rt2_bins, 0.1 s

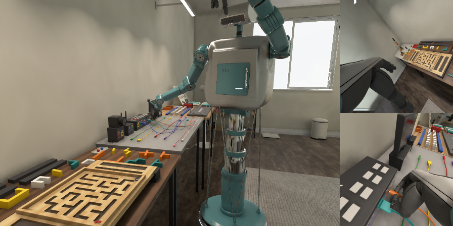R -27 -761 31, 40 -31 -86, -90 -34 -29, 0, tips 15 36 107, 18 55 110, 6 45 62. L 558 100 687, 0 0 -100, -100 0 0, 96, tips 15 12 123, 21 -106 124, 4 -106 125. Base. Camera 1431 473 436, -80 -57 -18, -58 82 0

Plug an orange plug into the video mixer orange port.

0 128 127 128 127 128 128 255 128 128 128 128 128 128 128 128 128 128 128 128 128 128 128 0 128 128 128 128 128 128 128 128 128 128 128 128
